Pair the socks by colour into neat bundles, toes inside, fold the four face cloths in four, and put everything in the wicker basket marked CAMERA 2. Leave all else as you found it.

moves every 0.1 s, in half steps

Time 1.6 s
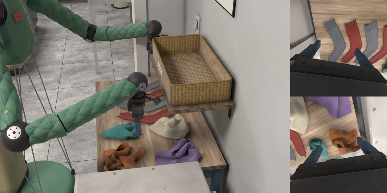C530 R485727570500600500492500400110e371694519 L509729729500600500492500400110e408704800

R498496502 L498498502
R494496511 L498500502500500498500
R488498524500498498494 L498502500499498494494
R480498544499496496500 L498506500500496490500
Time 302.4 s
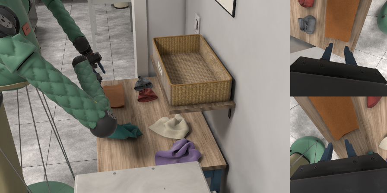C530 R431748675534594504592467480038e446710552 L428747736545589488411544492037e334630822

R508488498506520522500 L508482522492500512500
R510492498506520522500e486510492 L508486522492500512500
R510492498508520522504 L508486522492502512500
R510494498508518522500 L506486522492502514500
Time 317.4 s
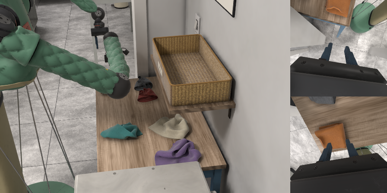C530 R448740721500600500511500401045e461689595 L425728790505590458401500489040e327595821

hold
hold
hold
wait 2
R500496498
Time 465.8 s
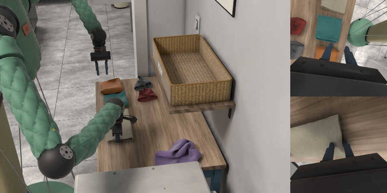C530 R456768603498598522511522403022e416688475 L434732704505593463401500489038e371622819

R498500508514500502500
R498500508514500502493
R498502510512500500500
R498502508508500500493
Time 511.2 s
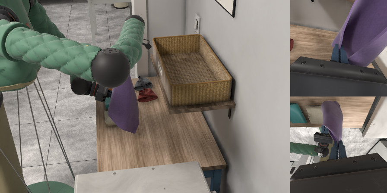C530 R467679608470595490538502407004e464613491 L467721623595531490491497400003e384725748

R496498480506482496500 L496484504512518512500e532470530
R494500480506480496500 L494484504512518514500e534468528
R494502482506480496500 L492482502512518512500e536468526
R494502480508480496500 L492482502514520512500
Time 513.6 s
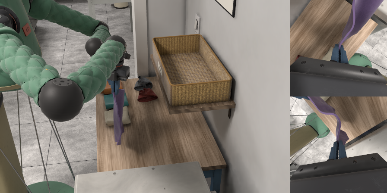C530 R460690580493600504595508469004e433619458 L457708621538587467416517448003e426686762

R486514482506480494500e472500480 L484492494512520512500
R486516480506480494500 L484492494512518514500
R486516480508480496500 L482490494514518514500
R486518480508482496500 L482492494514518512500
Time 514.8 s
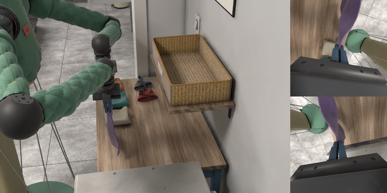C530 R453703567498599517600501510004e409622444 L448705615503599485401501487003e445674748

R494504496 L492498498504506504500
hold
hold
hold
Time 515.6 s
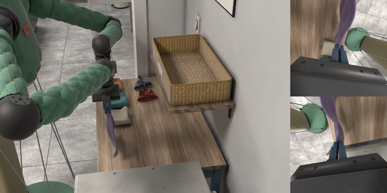C530 R452704566498598518599500511004e407622443 L447705615501599486401500489003e446674746

R498496504
hold
hold
R496498502
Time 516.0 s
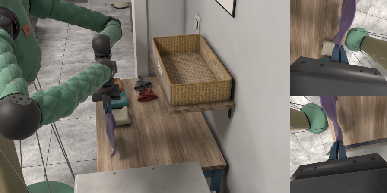C530 R452704566498598518599500511004e407622443 L447705615502599486401500489003e446674746

hold
hold
hold
hold
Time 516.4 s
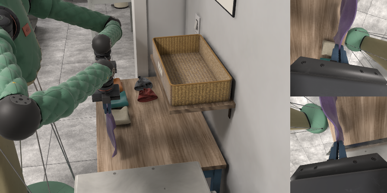C530 R452704566498598518599500511004e407622443 L447705615502599486401500489003e446674746

hold
hold
hold
hold
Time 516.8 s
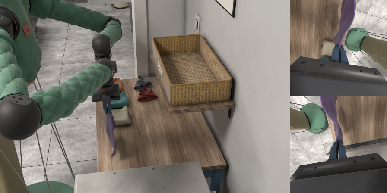C530 R452704566498598518599500511004e407622443 L447705615502599486401500489003e446674746

hold
hold
hold
hold
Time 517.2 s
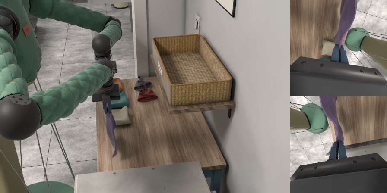C530 R452704566498598518599500511004e407622443 L447705615502599486401500489003e446674746

hold
hold
hold
hold
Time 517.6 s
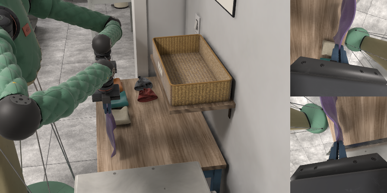C530 R452704566498598518599500511004e407622443 L447705615502599486401500489003e446674746

hold
hold
hold
hold
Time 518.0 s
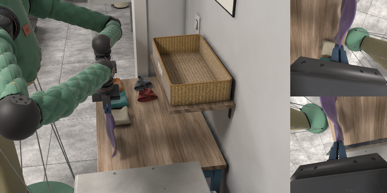C530 R452704566498598518599500511004e407622443 L447705615502599486401500489003e446674746

hold
hold
hold
hold
R492504500 L492504502
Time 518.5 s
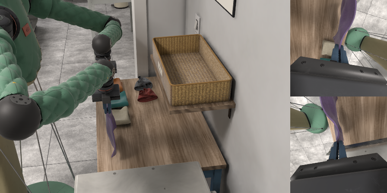C530 R452704566498598518599500511004e407622443 L447705615502599486401500489003e446674746

R486510496498500502500 L486510502502500502500
R484516492496500502500 L482518500e500506494
R484522490496498502500 L482524500502500504500
R490524492496498504500 L486526502504500504500
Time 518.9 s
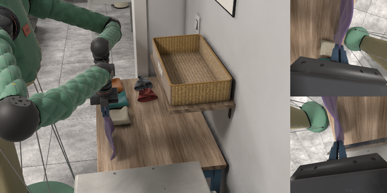C530 R449708564497599516599502511004e406623443 L444709615500599488401498489003e445675746

R496522496496500504500 L494524502504500504500
R506522500496500500500 L506522504
R514520502 L514520504
R524518504 L524518506500500498500
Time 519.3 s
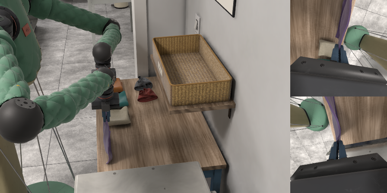C530 R451713564495599514599503511004e408625444 L446714615498599489401497489003e444677745

R530518506500500498500e530500514 L530520506500500496500
R534520506500500496500e528502512 L534520506
R532520506 L532522506
R532524504 L534524506500500498500
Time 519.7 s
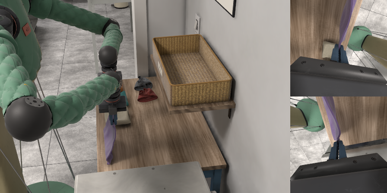C530 R458718564497599514599502510004e413626446 L453719616499599490401498489003e443677747

R534524506500498498500 L532524504
R536524506500498496500 L534524504500500496500
R532524506 L534524506
R532526506500500496500 L534526506
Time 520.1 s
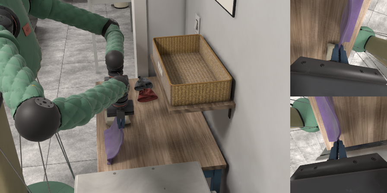C530 R466724565498599514599500511004e418628449 L461725617501599490401500489003e443678747

R534526504500500496500 L532526506500500496500
R534526506502500496500 L532528506
R532526506502500496500 L532526504500500496500
R532526504500500496500e526510516 L532526504500500496500
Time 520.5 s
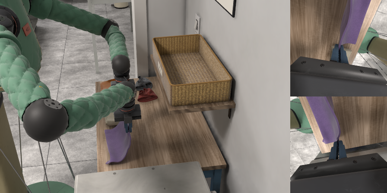C530 R474731566500599515599498511004e422631452 L468731618503599490401502489003e442679747

R532526506500500494500e530508520 L532526506500500496500
R532522506e526512518 L530524506500500496500
R530520506500500496500e524514518 L530522506500500494500
R530520504500500496500 L530520504
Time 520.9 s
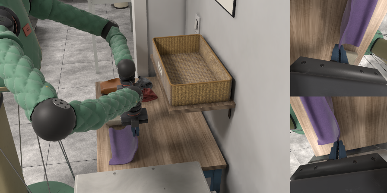C530 R481736567503599515599496510004e426633455 L476737619506599490401505489003e442680746

R528518504500498496500 L530518504500500496500
R528516504500498496500 L528516504
R526514506500500496500 L528516506500500496500
R526514506500500496500 L526514506
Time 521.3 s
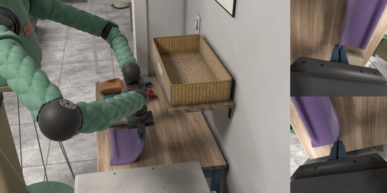C530 R487741568505599515599493511004e430635458 L482742619508599490401507489003e442680746

R526514506500500494500 L526514506500500496500
R528512504 L526512506500500496500
R524510504500500496500 L526510506500500496500e508494490
R520508504500500496500 L520506504500500496500
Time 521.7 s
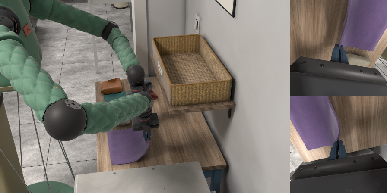C530 R494744568507599515599491511004e433637460 L488745620510599491401509489003e443680745

R512504504 L512504502
R504500502 L504502502
R500496500
hold
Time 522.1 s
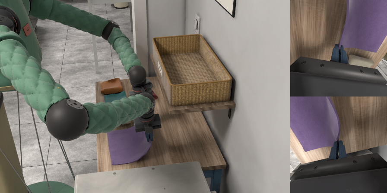C530 R495745569508599515599490511004e433638461 L490746620511599491401510489003e443679745

hold
hold
R488498500500500498500 L488498500500500498500
R476498500498500496500 L474498500502500498500
R462498498496498496500 L458498500504498496500
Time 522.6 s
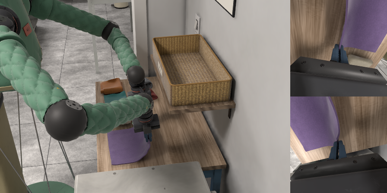C530 R493745568509598515599489511004e432638460 L488746620512599491401511489003e443680745

R452498498496498496500 L448496498504498496500
R450500496496498494500e492498494 L444498498504498496500
R452502496494498494500e492502494 L446498498504498496500
R456502496494498494500e492506496 L450500498502498496500
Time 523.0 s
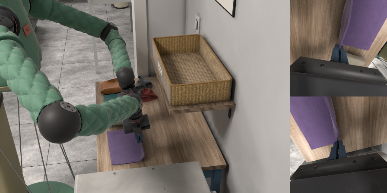C530 R484746567513599511598486512004e428637457 L477746619515599494402514487003e441682745

R454504496496498496500 L452502498504498496500
R456504496496498496500 L452502496504498496500
R456506496496498492500 L454502496504498494500
R458510496498500486500 L456508496504498488500
